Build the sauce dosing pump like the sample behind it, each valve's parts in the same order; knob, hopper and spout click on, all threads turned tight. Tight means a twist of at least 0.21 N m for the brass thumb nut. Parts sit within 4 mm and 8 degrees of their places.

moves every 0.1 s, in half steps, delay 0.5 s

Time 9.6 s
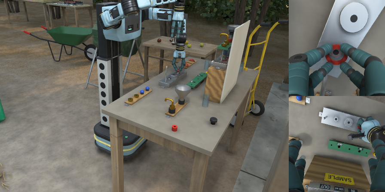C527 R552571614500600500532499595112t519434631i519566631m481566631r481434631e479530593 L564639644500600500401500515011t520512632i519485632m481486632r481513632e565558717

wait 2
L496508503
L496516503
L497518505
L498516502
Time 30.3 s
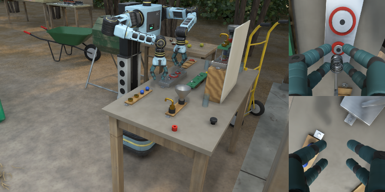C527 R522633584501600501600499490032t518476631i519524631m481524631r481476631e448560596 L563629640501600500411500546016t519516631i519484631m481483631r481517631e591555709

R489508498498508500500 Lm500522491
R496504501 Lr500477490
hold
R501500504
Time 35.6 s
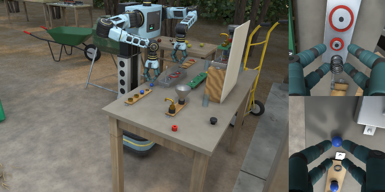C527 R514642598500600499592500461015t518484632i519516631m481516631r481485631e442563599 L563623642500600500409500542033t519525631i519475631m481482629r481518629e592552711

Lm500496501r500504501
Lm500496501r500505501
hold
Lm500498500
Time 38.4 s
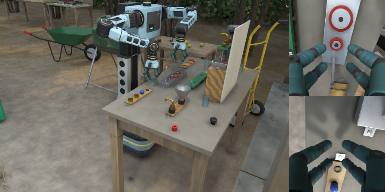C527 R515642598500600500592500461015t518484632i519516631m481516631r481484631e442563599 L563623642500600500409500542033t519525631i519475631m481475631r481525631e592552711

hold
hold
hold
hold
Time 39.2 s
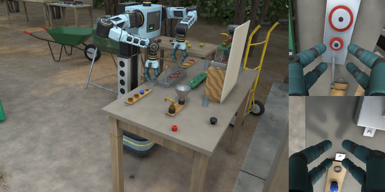C527 R515642598500600500592500461015t518484632i519516631m481516631r481484631e442563599 L563623642500600500409500542033t519525631i519475631m481475631r481525631e592552711

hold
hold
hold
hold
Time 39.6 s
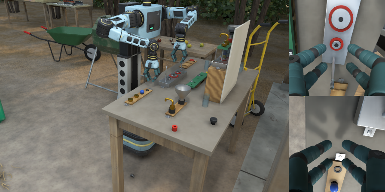C527 R515642598500600500592500461015t518484632i519516631m481516631r481484631e442563599 L563623642500600500409500542033t519525631i519475631m481475631r481525631e592552711

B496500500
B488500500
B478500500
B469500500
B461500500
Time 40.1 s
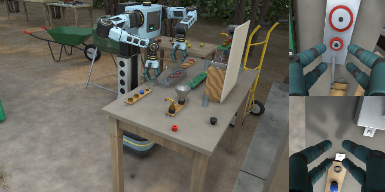C527 R515642598500600500592500461015t518484632i519516631m481516631r481484631e442563599 L563623642500600500409500542033t519525631i519475631m481475631r481525631e592552711

B453500500
B446500500
B440500500
B435500500
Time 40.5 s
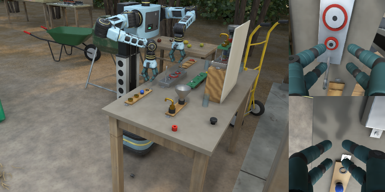C527 R510642601500600500592500461015t518484632i519516631m481516631r481484631e438563602 L558623645500600501409500542033t519525631i519475631m481475631r481525631e588551713

B432500500
B430500500
B429500500
B429500500
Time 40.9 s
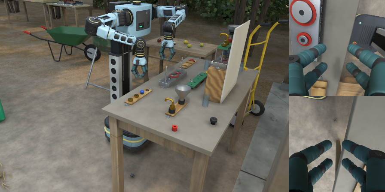C527 R492642613500600500592500461015t518484632i519516631m481516631r481484631e422563612 L541623656500600501409500542033t519525631i519475631m481475631r481525631e572551724

B431500500
B433500500
B437500499
B443500499
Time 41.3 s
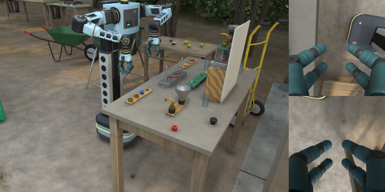C527 R468642629500600500592500461015t518484632i519516631m481516631r481484631e398563628 L516623673500600500409500542033t519525631i519475631m481475631r481525631e549551739

B450500500
B457500501
B464500500
B473500500
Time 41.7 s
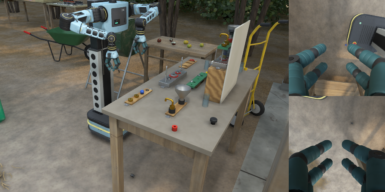C527 R443642645500600500592500461015t518484632i519516631m481516631r481484631e374563644 L492623689500600500409500542033t519525631i519475631m481475631r481525631e524552756

B482500500
hold
hold
hold
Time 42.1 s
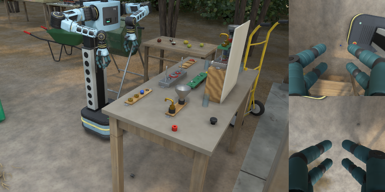C527 R426642656500600500592500461015t518484632i519516631m481516631r481484631e355562656 L474623700500600500409500542033t519525631i519475631m481475631r481525631e505552768

hold
hold
hold
hold
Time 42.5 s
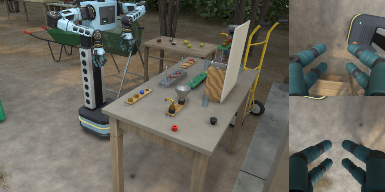C527 R420642660500600500592500461015t518484632i519516631m481516631r481484631e348562660 L469623704500600500409500542033t519525631i519475631m481475631r481525631e498552772

hold
hold
R495504505500468500500t500491499i500509500m500509500r500491500 L509504523500496500500
R488510509500436500500t500490499i500510500r500490500 L518506545500490500500
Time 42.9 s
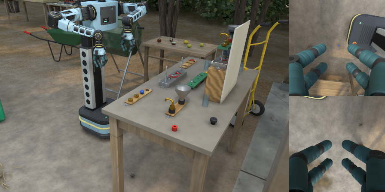C527 R421642659500600500592500461015t518484632i519516631m481516631r481484631e348563660 L470623703500600500409500542033t519525631i519475631m481475631r481525631e499552772

R482512512500412500500t500492500i500508500m500508500 L532512575500482500500
R484512511500406500500 L543518597500474500500
R486510511500406500500 L556524621500464500500
R486510509498410500500 L561526637500454500500
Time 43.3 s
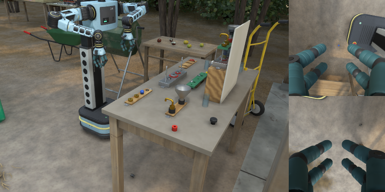C527 R421642659500600500592500462016t518484632i519516631m481516631r481484631e348563660 L470623703500600500409500542033t519525631i519475631m481475631r481525631e499552772

R488508509498430500500 L564528644502446502500
R491508506500454500500 L563530648502440502500e537494637
R495504505500476500500 L565530648502436500500
L565530648502434500500
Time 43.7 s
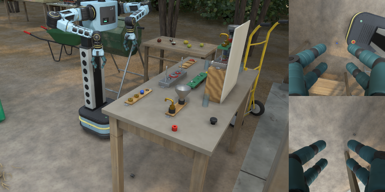C527 R418644661500600500599500512034t518475631i519525631m481525631r481475631e347563661 L475626716500600500405500531033t519525631i519475631m481475631r481525631e505551781

L565530648502432500500
L565530648502430500500
L563530648502432500500
L563530648502434500500
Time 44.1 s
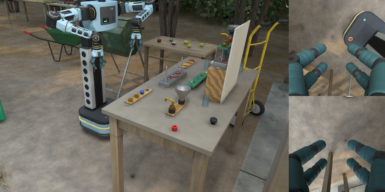C527 R417646662500600500587500550034t518475631i519525631m481525631r481474631e345563662 L487631741500600499400500498033t519525631i519475631m481475631r481525631e515550804

L563530648502436500500e422546657
L565530646502438500500e406546640
L562528640502446500500
L558526633504454499500
